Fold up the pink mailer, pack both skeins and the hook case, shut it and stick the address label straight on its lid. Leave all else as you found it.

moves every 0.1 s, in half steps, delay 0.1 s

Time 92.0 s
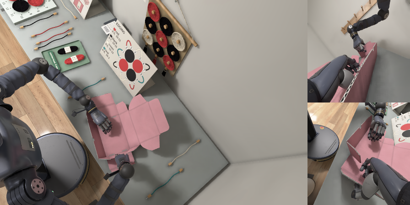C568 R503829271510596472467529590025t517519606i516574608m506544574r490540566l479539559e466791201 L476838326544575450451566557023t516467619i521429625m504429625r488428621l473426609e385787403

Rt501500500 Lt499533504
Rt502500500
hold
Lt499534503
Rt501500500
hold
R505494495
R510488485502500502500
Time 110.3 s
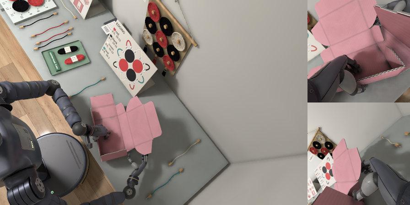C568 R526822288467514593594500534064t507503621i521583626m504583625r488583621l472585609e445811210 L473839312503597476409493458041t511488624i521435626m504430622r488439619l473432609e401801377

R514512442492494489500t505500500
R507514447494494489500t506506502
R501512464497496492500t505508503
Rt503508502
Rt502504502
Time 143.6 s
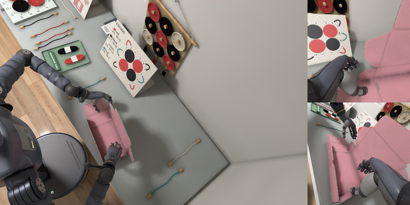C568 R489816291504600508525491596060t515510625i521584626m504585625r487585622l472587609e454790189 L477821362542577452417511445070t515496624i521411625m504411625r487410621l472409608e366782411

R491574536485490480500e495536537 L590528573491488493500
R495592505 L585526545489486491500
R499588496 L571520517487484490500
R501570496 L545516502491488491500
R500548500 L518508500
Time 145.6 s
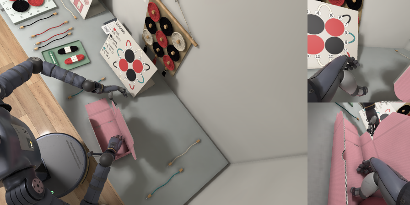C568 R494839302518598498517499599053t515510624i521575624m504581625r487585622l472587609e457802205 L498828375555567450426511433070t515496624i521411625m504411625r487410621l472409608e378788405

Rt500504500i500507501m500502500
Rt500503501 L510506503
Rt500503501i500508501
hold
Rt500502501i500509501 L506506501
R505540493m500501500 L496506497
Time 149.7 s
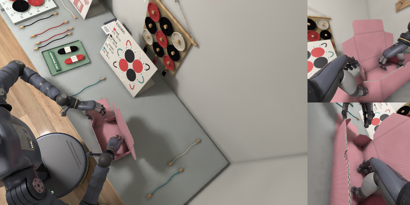C568 R493839301519598498517498598054t513512624i519579624m504584625r487585622l472587609e456802204 L467823343556572459417552478072t515498624i521411625m504411625r487410621l472409608e352796401

L563504445500520500500t499497501
L548502433500524500500
L525502434500526502500
L506502441500526502500t502498500
L496502454500524500500
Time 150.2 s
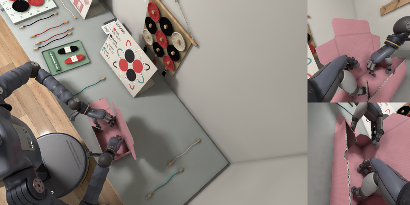C568 R493839301519598498517498598054t513512624i519579624m504584625r487585622l472587609e456802204 L478823327546572448415552497070t513495625i521411625m504411625r487410621l472409608e372795401

L490504469500522500500
L494504483498514502500t503500500
L499504494498506502500
L511496521502500498500t503501500
L524486555505496493500t502502500
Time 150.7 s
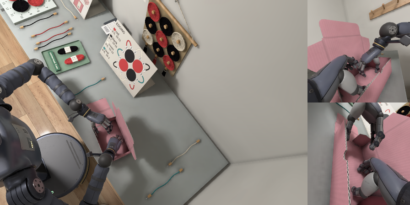C568 R493839301519598498517498598054t513512624i519579624m504584625r487585622l472587609e456802204 L475823321538572442415552508068t515494625i521411625m504411625r487410621l472409608e378790403

L514478587513504492500
L487474601521516491500t500502500
L466474595529528494500t499501500
L452480577532536500500
L448488567533540502500e493370537
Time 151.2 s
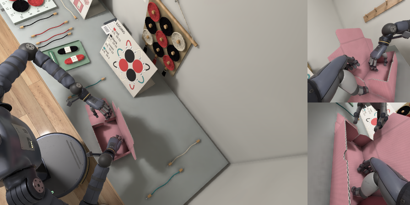C568 R493839301519598498517498598054t513512624i519579624m504584625r487585622l472587609e456802204 L471816344537579451422555530071t516496625i521411625m504411625r487410621l472409608e374771415

L450498563533540504500
L464504547525530505500
L487504522
L503506504503506504500
L506506499500502502500
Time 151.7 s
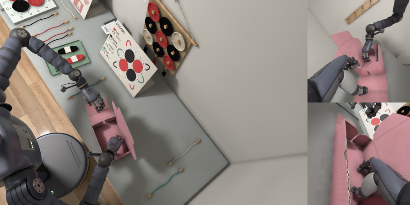C568 R493839301519598498517498598054t513512624i519579624m504584625r487585622l472587609e456802204 L460815356525588460432546557071t515496625i521411625m504411625r487410621l472409608e372748420

hold
L506502501l500501501
Li500499500m500502500
Lt499504500i498495500m500514496r500509499l501503501
Lt499510500i496489500m500534481r500528490l503521502
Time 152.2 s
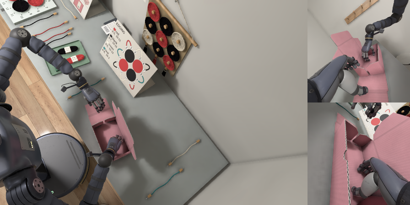C568 R493839301519598498517498598054t513512624i519579624m504584625r487585622l472587609e456802204 L461815355525588460432546558070t515496625i521410625m504412625r487410621l472410609e372748420

Lt500514499i495486499m501539462r502545467l506546487
Lt500512498i496490498m502529460r503539454l506547464
Lr502520460l503527453
Lt500503499l501506465
Li500499500m500501493r500501494
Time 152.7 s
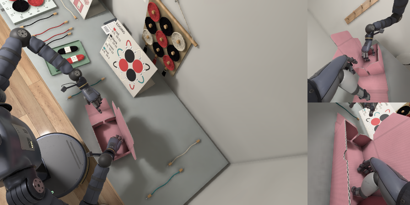C568 R493839301519598498517498598054t513512624i519579624m504584625r487585622l472587609e456802204 L461815355525588460432546558071t515511623i515395624m506456580r490460573l479462569e372748420

Lr500500498
L506506501t500494502i500506502m500500496r500500496l500500498
L504528516510512503500t500485502i500512502
L501556534521524505500t500484500
L500572544525530505500i500512496
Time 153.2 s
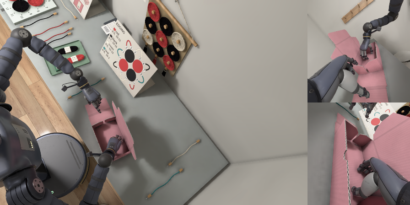C568 R493839301519598498517498598054t513512624i519579624m504584625r487585622l472587609e456802204 L460819358522590463436542564058t515502625i515403626m506456574r490460566l478461560e374747420

L498576545525532505500t500494494i500510491
L498576545527532506500t501491488i501513484
L498574545527530506500t501490484i501511486
L502556528517520504500t501490487i500504492
L505534507506508503500t500495493i500503497
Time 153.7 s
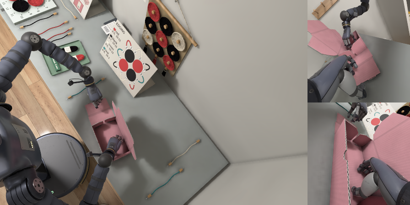C568 R493839301519598498517498598054t513512624i519579624m504584625r487585622l472587609e456802204 L458839370510598481456522587032t516486611i516423609m506456574r490460566l478461560e385749417

L506516499t500497498i500502499
Lt500498500i501503499
L506504499t500499500i500502500
Lt500496499i500504499m500500499l501500499
Lt500500499i500501500m501500500l501500500
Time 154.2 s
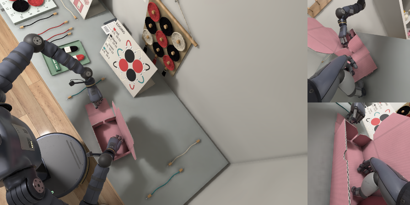C568 R493839301519598498517498598054t513512624i519579624m504584625r487585622l472587609e456802204 L458842370509598482458520588025t516480606i516426607m506456574r490460566l479461560e388750416

Li500499500
Lt500501500
hold
Lm499500500
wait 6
L504502499
L502502500
hold
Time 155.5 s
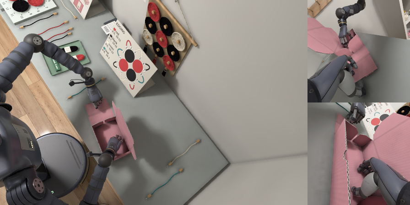C568 R493839301519598498517498598054t513512624i519579624m504584625r487585622l472587609e456802204 L458842370509598482458520588025t516480606i516425607m506456574r490460566l479461560e388750416

hold
hold
L508508499
L510514497
L511512492
R499540496 L513506488
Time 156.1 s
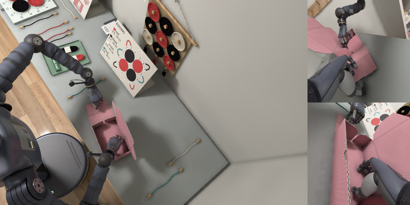C568 R493839301519598498517498598054t513512624i519579624m504584625r487585622l472587609e456802204 L458843370509598482458520588025t516480606i516425607m506456574r490460566l479461560e388751416

R500540498 L514504484
R498540500 L514504484t501501501
R498540500 L512506484
Lt500498500
hold
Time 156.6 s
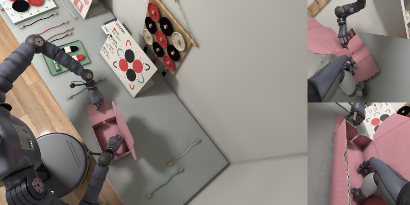C568 R493839302519598498517498598057t511509624i519577624m504584625r487585622l472587609e456802205 L459842368509598483457520588028t517483607i516425607m506456574r490460566l479461560e390751415

Lt499496499
hold
Lt500495499
Lt499494499
R499540496 L509506489
R497540496 L510506487t499493498
R498540498 L510504487
L510500487t499492498
L510498485
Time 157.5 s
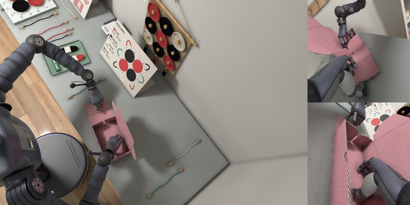C568 R493839303519598498517498598057t511508624i519576624m504584625r487585622l472587609e456802205 L459842368509598483457519588028t517484607i516425607m506456574r490460566l479461560e390751415

R497538496 L510498485496502499500t499491497
L510496485t499490496
L510496485496500501500
L512494482496500501500t499489495
L510494485496500499500t500491495
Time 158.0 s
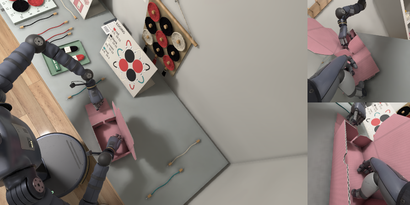C568 R493839303519598499517498598059t510506624i519575624m504584625r487585622l472587609e456802205 L459842367510598481457521588027t517482607i516425607m506456574r490460566l479461560e389751415

R496538497 L510490487494502497500
L510486487494502497500
Rt507508501i502508502 L512484482494500499500t500495498
Rt507509501m500499500 L511482480494500499500t500497499
Ri502507502 L510488481
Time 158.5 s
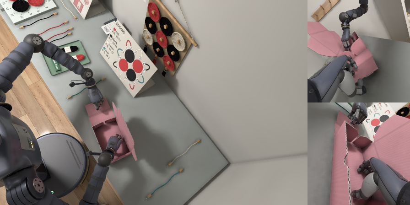C568 R493839303520598499517497599061t508504624i519575624m504584625r487585622l472587609e456802205 L460838367512597477458526587022t518477604i516425607m506456574r490460566l479461560e387751416

Rt507511501 Lt500498500
Rt507510501 L508506487t500499500
Rt507509501 Lt500499500
Rt507508501i502508501 Lt500499500
L508504487t499498500
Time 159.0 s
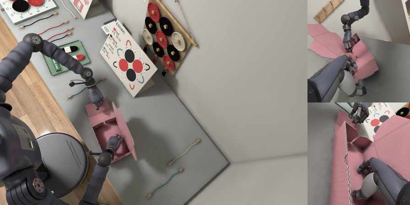C568 R493839303520598500517497599060t508504624i519575624m504583625r487585622l472587609e456802205 L460836366513596476458527587024t518479605i516425607m506456574r490460566l479461560e387750416

Rm500501500 L510498485t499498500
Rt507507501 L512492482t499498500
L511490478
Rt507509501 L513490476
Rt507510501i502507502m500499500 L515490474509502507500
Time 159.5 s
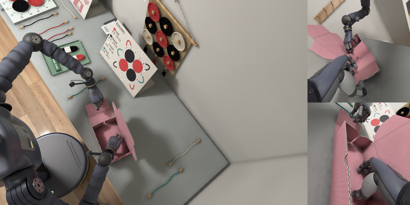C568 R493839303520598499517497598061t508504624i519575624m504584625r487585622l472587609e456802205 L461834364513596476458527587026t518482606i516425607m506456574r490460566l479461560e387749416

Rt507511501 L516494470520502513500
R497538494i502507502 L516498472524500513500t500495499
L515504474522500511500
R499538494t507509501 L513506476522500513500
R499538494i502507501 L515508476526500515500e566446451
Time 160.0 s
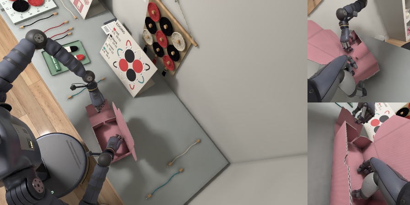C568 R493839303520598500517497599060t508505624i518576624m504583625r487585622l472587609e456802204 L462830361504600495457506590027t518482607i516425607m506456574r490460566l479461560e401732409

R501538492t507507501 L515508474526500515500t501494499e565452445
R501538490m500501500 L515508474524500513500e559460444
Ri502507501 L515508476522500513500e553468444
R503538492t507504501 L513510478520500511500t501493498e546478450
L510512485511500507500
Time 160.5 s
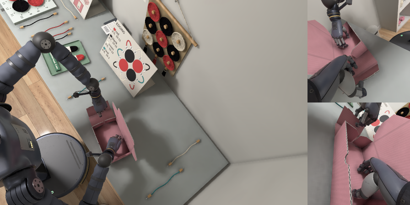C568 R493839302519598500517497599059t508507624i519578624m504584625r487585622l472587609e456802204 L464829357493598516457482589027t518482606i516425607m506456574r490460566l479461560e412721397

L507514491504500503500
hold
hold
Lt502496500
L504514497
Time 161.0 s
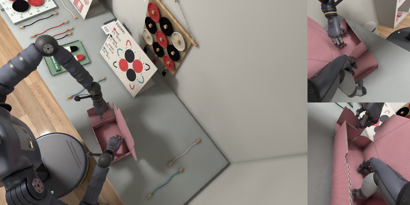C568 R493839302519598500517497599059t509508624i519579624m504584625r487585622l472587609e456802204 L465828356490597523458475587024t518479605i516425607m506456574r490460566l479461560e416718393

L501510504
L497502510496500501500t501497500e481508523
R503538492 L490492528490500497500t501497501e449524557
L483484551479500493500t501499501e411550591
L480484573466500484500t500500501e377582605
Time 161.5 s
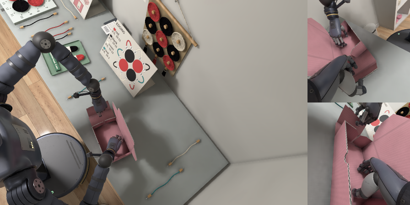C568 R493839301519598500517497599058t509509624i520580624m504584625r487585622l472587609e456802204 L463826360492598518458480589022t519477606i516425607m506456574r490460566l479461560e411720399

L477490588457500480500t499502500e361600593
L485498567468500486500t498503500e402574553
L496502529t498503500e462530517
L506502501498500500500t498502500e492506503
hold
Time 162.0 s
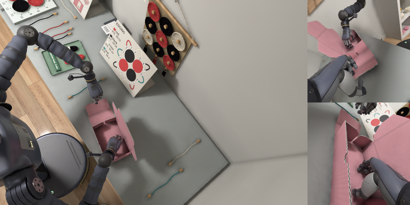C568 R493839302519598500517497599059t509508624i520579624m504584625r487585622l472587609e456801203 L458824374503600494457507590024t517480606i516425607m506456574r490460566l479461560e385738417

hold
Lt507495503i499494504m500500503
Lt532480503i500476509m499494525r500501510l500501503
Lt548459493i502452502m498457550r498481544l498496523
Lt543443478i506443487m497404533r493432551l490467543
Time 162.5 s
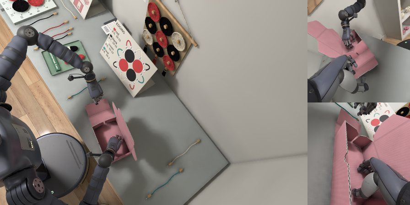C568 R493839301519598500517497599059t509509624i520580624m504584625r487585622l472587609e456801204 L458824373503600494457507590024t547463610i516400616m504449603r490461582l478463566e385738417

Lt515439467i508462485m495400501r493400521l483424527
L506504501t493452470i509480486m503433477r495418492l483422501
Lt489474482i506492494r499460481
Lt490490495i503495496m503493494r500489491l497483487
L504504503t493497501m501498498r500494493l499495496
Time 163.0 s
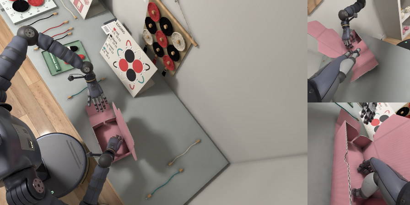C568 R493839301519598500517497599059t509509624i520580624m504584625r487585622l472587609e456801204 L458824373503600494457507590031t561398573i526357598m504348603r483360603l461380588e385738417

L487514526500500500500
L465528557500498498500i500501500r500497497l500499499
L453538575t501500500m500501500
L454540577t501500500i500501500m500501500
L457550568503498504500i501496495m500496495
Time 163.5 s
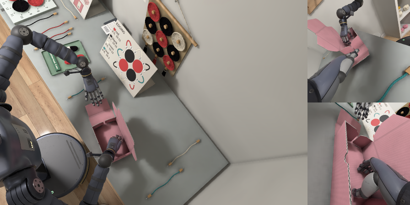C568 R493839301519598499517497599059t509508624i520580624m504584625r487585622l472587609e456801204 L450830386505600494456508590026t556396575i526361602m504351607r483355597l460377585e377741420

L461562558509496507500t501500500
L472560544513496508500t499500500
L484546530513496508500
L499528506509498507500t497499500i500497496m500497496e508514499
L510514485t498499500i500501500m500501500
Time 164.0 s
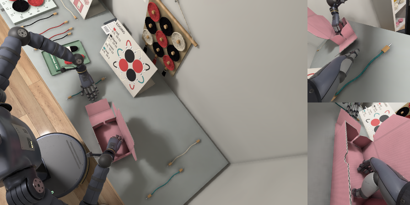C568 R493839301519598500517497599059t509508624i520580624m504584625r487585622l472587609e456802204 L441843398499600503453497588028t556397575i527359600m504349606r483355598l460377585e372747421

L520506469t498499500i500497496
L527502460t501500500m500496495
L530506450m500494493
L533506443m500494492
L534504441t501500500i500501500m500496494
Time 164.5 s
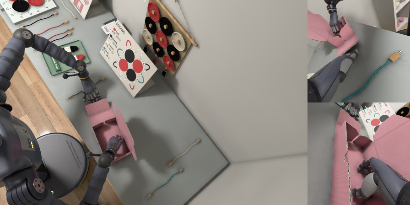C568 R493839301519598499517497599059t509509624i520580624m504584625r487585622l472587609e456802204 L445844387499600503453497588028t556396575i526359600m504349605r483355598l460377585e376747420

L535502443i500497497m500500499
L531502447498500500500t501500500m500501500
L530504452496500497500m500501501
L525496460491500495500i500500499m500497496
L520484469489502493500t501500500i500500499r499497497
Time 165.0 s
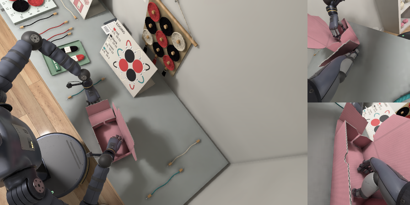C568 R493839301519598499517497599059t509508624i520580624m504584625r487585622l472587609e456802204 L453844373500600501453500588028t557397575i526358599m504351608r483357600l460377585e386747417

L520480471487502492500t499499500
L522482469485502490500i500501500r500497496
L522486467483502490500t501500500i501496495r500498498
L524486467483500490500t499500500m500497496r500497496
L520482471485500490500t499500500i501495494
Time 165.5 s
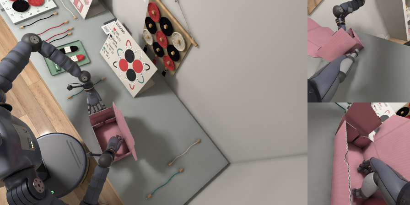C568 R493839301519598499517497599059t509508624i520580624m504584625r487585622l472587609e456802204 L458838363510598485455517587026t558397574i526360601m504352609r482354597l460377585e384753417

L517478478487502490500t501500500m500495493r500498497
L512474486489500491500t501500500m500493492r500498498
L509470493489500495500t499499500m500493491r500499498
L511468492489500495500m500493491r500498498
L512470486491500495500r501500500
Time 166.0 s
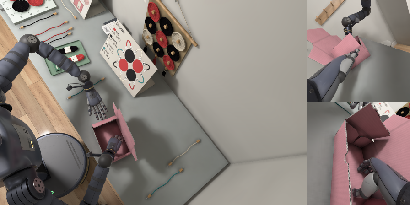C568 R493839301519598499517497599059t509509624i520580624m504584625r487585622l472587609e456802204 L460831359516596476457529585027t557396574i527359601m505349606r482355597l460377585e381755418

L515482478491500495500m500495492r500501501
L522496471491500495500m500495492
L524514467491502495500m500496492
L524526467491500495500m500496492
L519536473491500495500m500497493
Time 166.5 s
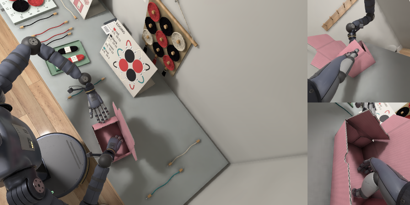C568 R493839301519598499517497599058t509509624i520580624m504584625r487585622l472587609e456802204 L464828351522592468459538583029t556396574i527359601m504344599r482355598l460377585e382758417

L516540482491500495500m500498494
L511532490i500498497m500501501
Li500498497m500503505
Li500502502m500503507
L506506501502500502500i501499498
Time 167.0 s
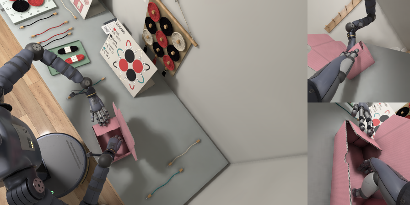C568 R493839301519598499517497599059t509509624i520580624m504584625r487585622l472587609e456802204 L466834348525589463460545580031t556396574i526357598m504344597r482355598l460377585e383768414

Li501499497m500503504
L506508501502500502500i501498496m500501502
L506520499500500500500i501499496m500501502
L508536499498500498500
R501516494 L508542499498500498500i500501499
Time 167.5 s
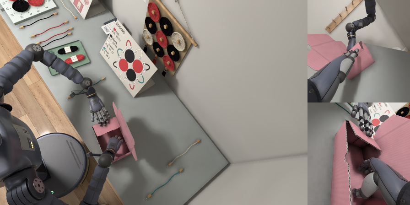C568 R493839301519598499517497599058t509509624i520580624m504584625r487585622l472587609e456802204 L466836347526588461461547579032t556396574i527355595m504345599r482355597l460377585e383769413

R501486494 L506540501i501500498
R502450498 L504528501i500502501
R502418502502502502500t502499500i501501500 L498522502m499504505l500501501
R488430514507520509500 Li499504505r500504505
R479460525510536515500t500499500 Li500504506m499506507r500505506l500502502
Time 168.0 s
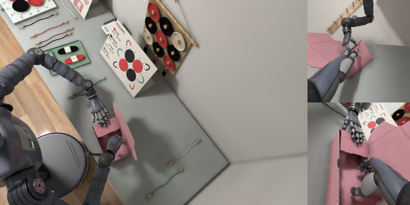C568 R492827301517599500519497598059t515510624i521584625m504584625r487585622l472587609e460799203 L467840347529586458463550578033t556396574i527353589m504343597r482352593l460376584e382775411

R486486518508526511500 Li500505507m500507508
R497498506 Li500505508m500507509r500506507l500502502
Lm500507508
L502502500500500500500i499505508m500508509r501506507l500502502
Li499506508m500507508r501506507l500502502
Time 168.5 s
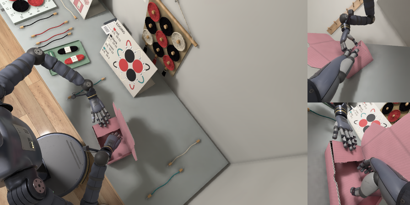C568 R489823304510599502534494594060t515509624i521584625m504584625r487585622l472587609e459802207 L467839347529586458463551578032t556396574i527354592m504345600r482354596l460378585e382775411

Li499504505m500506506r501505506l500501502
Li499505506m500504504
Li499505507r500503504l501500500
R502500500 Li499506507r500503503l500499499
R497494508505516507500 L501520504507500507500m500502502
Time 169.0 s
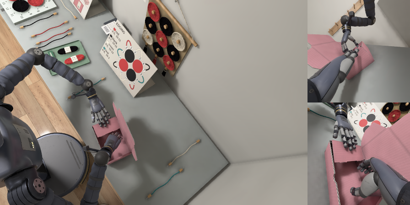C568 R489823304510599502534494594060t515509624i521584625m504584625r487585622l472587609e459802207 L467838346530585457464552577029t556396574i527355595m504349605r482356599l460380588e381776411

R491488521512540517500 L501532504512500513500i499504505m500501501r501504504l500498498
R488486528517552522500 L501534504514498512500i499506507r500502502
R492486527517554524500 L500532502512498511500i499507508m500502502l500499499
R494486527518554526500 L500532502m499502503
R492484529517552524500
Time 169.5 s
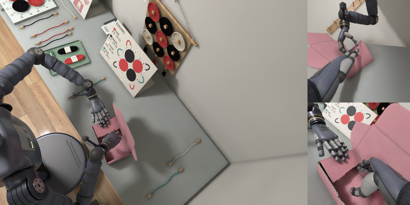C568 R486819310496599514569492572060t515509624i521584625m504584625r487585622l472587609e453810215 L467839347528587459462550578032t556396574i527353592m505347602r483354596l460376584e383774411

R492484529517552524500 Li499510511l500500499
R494488527517554524500 Li499511512r500506506l499500500
R493508525515538518500 Li499511512m500504505
R491536525509514509500 Lr500506506l500502502
R491554525509502505500 Li498512513m500505505r500506507
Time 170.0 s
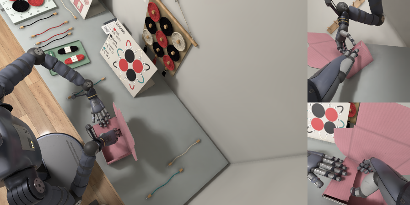C568 R482819319487593534593500537060t515509624i521584625m504584625r487585622l472587609e442819230 L467839346528586458462550578032t556396574i527354593m504344599r483355596l460375583e382775411

R493558523511500505500 Li499510512r500504506l501503502
R491554525513500504500 Li499511512m500506506r500505506
R488548530511500505500 Li499512513m500505505
R488538532506500503500t501500500 Li498513514m500505505
R490526532504500501500 L501530504i498512513r499505505l500502503
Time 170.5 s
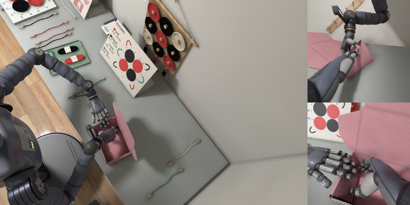C568 R479831325483589542593500537060t514510624i521584625m504584625r487585622l472587609e434821229 L468839346527587459462549578029t556396574i527356596m504350605r483356598l460377583e383774411

R492518527504500501500
R493512521 L501528504i499512512r499503503
R490512519t503500500 Li499511511m500500501
Rt505500500i502501501 Li499511511m500499500r500502502l501503504
Rt506500500i502500501 Li500511510m500498499r500501501
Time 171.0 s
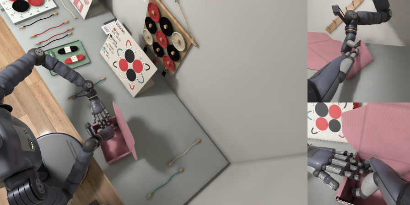C568 R477833330484588544593499536060t511509624i520585625m504584625r487585622l472587609e431823232 L468840346527587459462549578027t556396574i526357598m504350606r482358601l460376584e383775411

Rt507500500 Lm500498498
Rt507500501i502498501 Lr501500500l500503504
R497508508503498504500t508500501 L500528498505500505500i500510509m500499499r501499500
R497508508505498505500 L499530496496500501500i501510509m500498498r501499499l500504505
R497508510507498505500t508500501i502498500 L503530494492500499500i501509509r500499499
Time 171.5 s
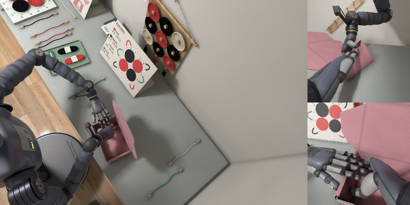C568 R477834330483588545593499537061t512509624i520585626m504584625r487585622l472587609e431823232 L468840346528586457462551577027t556396574i526360600m504348604r482357599l460376584e383775411

R496506515509498505500t509500500 L503528492492500499500i501508508m500500499
R494506517507500505500 L503526490494500499500i501507507m500501500r500499498l501504505
R492506519506500503500t510501500i503499500 L503524490496500501500t499500501i501507507m500500499r500499498
R491506521t511502501i503499500 L503522490i501506506m500499499l501504505
R489504524t511503501 L503522492i501505506l501506506
